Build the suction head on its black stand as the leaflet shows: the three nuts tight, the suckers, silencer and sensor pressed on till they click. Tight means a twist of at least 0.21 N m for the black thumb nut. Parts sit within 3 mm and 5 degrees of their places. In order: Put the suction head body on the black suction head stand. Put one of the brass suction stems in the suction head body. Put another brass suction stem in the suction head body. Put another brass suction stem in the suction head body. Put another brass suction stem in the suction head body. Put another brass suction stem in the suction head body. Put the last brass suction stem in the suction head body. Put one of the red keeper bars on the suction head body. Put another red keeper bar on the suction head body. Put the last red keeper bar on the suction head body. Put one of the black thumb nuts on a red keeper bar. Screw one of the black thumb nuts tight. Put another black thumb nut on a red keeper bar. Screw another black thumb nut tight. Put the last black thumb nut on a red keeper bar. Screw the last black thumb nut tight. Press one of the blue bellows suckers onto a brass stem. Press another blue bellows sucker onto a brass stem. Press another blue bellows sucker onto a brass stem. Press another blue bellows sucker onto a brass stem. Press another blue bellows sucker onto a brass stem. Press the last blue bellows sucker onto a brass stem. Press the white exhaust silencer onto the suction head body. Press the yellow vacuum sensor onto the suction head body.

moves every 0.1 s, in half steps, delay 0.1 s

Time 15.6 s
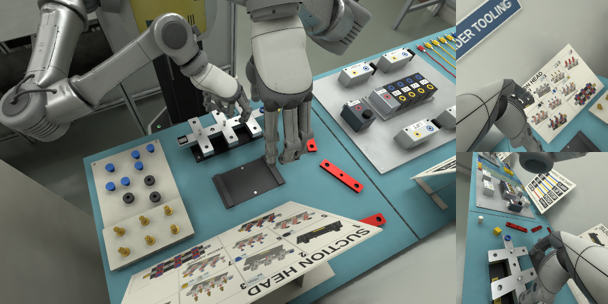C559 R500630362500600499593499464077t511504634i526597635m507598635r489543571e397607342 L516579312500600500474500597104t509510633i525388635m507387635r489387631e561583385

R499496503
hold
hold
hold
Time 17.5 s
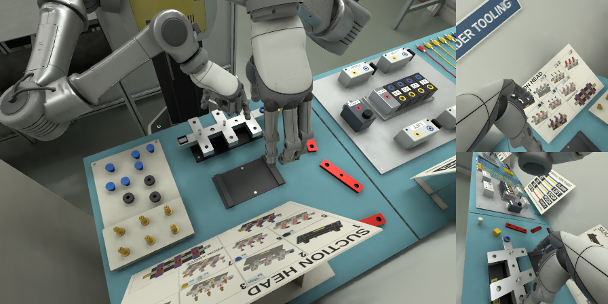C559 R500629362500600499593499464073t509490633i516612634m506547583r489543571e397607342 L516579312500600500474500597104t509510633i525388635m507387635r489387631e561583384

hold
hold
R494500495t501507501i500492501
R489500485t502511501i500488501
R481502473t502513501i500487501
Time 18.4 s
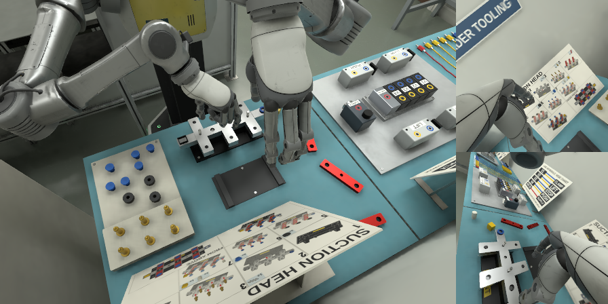C559 R494630351500600499593499464045t512508634i516592635m506547580r489543571e386608343 L516579312500600500474500597104t509510633i525388635m507387635r489387631e561583385

R459504431t502511500i500489500
R459504431t502510500i500489500
R458506434t501508500i500495500
R458504434500500500500t501507500i500495500
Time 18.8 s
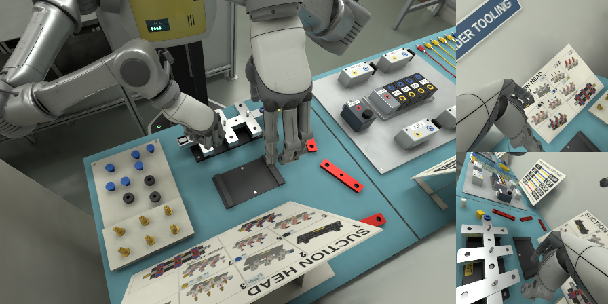C559 R484632334501600499594499465024t514522634i516578635m507547580r489543571e375607345 L516579312500600500474500597104t509510633i525388635m507387635r489387631e561583385

R460504433t500503500i501492499m500501499r500500499
R460504433t500498500i500499500m500501500r500501500
R460504433500498500500t500499500i499500500
R457506432t500505499i500497499
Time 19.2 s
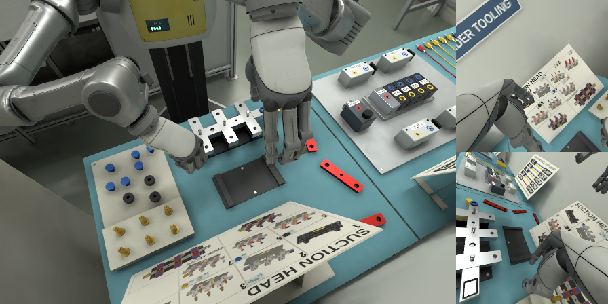C559 R475633319501600500594500466022t514523634i517575635m507547580r489544571e368606347 L516579312500600500474500597104t509510633i525388635m507387635r489387631e561583385

R460506433t501516497i501485497m500500497r500500498
R462508439t500501500i500501500m500500501r500499500
R468512445498500501500t499497501m500500501
R477518461
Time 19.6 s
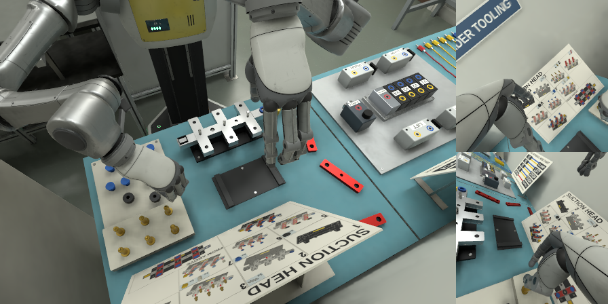C559 R467635305501600500594499466015t515529634i517572635m507547580r489543571e365606348 L516579312500600500474500597104t509510633i525388635m507387635r489387631e561583385

R484520476
R493518490
R497510499
R501504504
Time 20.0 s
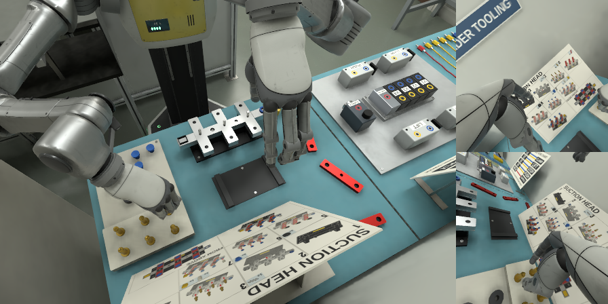C559 R465639301500600500594500466018t515527634i517575635m507547580r489543571e364607349 L516579312500600500474500597104t509510633i525388635m507387635r489387631e561583385

hold
hold
hold
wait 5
R503512501t501504500i500498500
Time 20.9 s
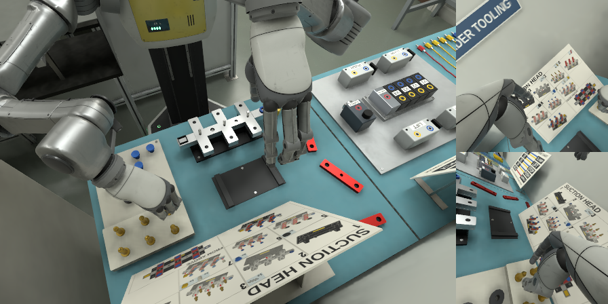C559 R465640302500600500594499466018t515526634i517575635m507547580r489543571e364608349 L516579312500600500474500597104t509510633i525388635m507387635r489387631e561583385

R503528501t501507500i499495500
R501534502501500502500t502510500i500491500
R501532502t502510500i501489500
R501522502t500501500i500499500
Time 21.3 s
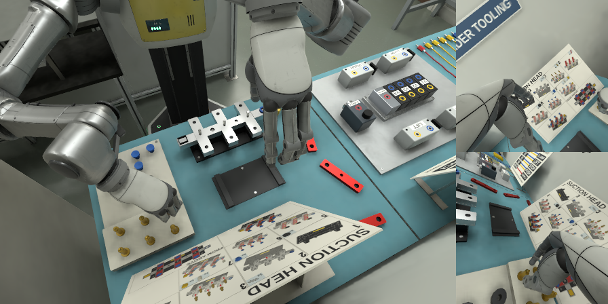C559 R465646301500600500594500466007t516535634i516568635m507547580r489543571e365611349 L516579312500600500474500597104t509510633i525388635m507387635r489387631e561583385

R501512504t501506498i501494498m500500499r500501499
R501504504t501512496i502489496m500500496r500500497
Rt501516495i502485495r500500497
Rt501514496m500500497r500500497
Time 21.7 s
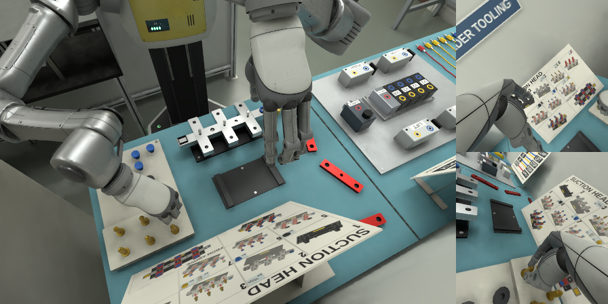C559 R465648301500600500594500466000t517539633i518563634m507548578r489543569e365612350 L516579312500600500474500597104t509510633i525388635m507387635r489387631e561583385

Rt501513496m500500497r500500497
Rt501513496i502488496m500500497r500500497
Rt501513496m500500497r500500497
R501496502t501513496m500500497r500501497
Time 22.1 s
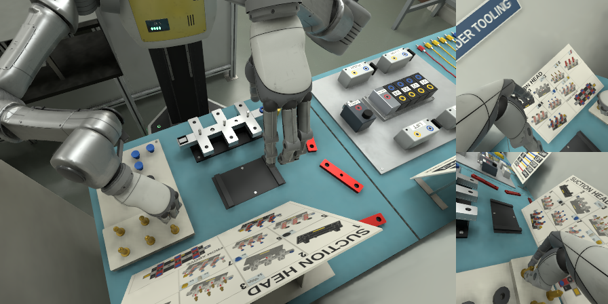C559 R465648301500600500594500466000t517540634i517562634m507548574r489543565e365612350 L516579312500600500474500597104t509510633i525388635m507387635r489387631e561583385

R501488502t501513496m500500497r500501497
R501476502t501513496m500500497r500501497
R501464504t501513496m500500497r500501498
R507458508t501513496m500500497
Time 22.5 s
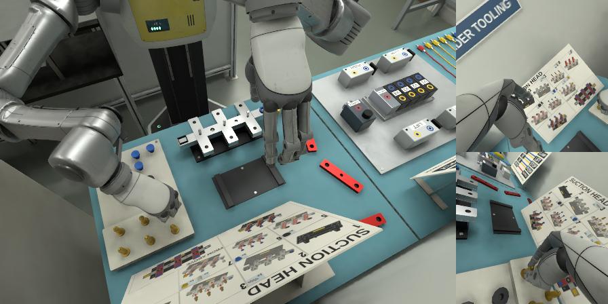C559 R465645301500600500594500466000t517540634i517563634m507548571r489545562e365610349 L516579312500600500474500597104t509510633i525388635m507387635r489387631e561583385

R523454526t501513495m500501498r500502499
R544454545t501513495
R561464560t500513495
R570476570t500512496
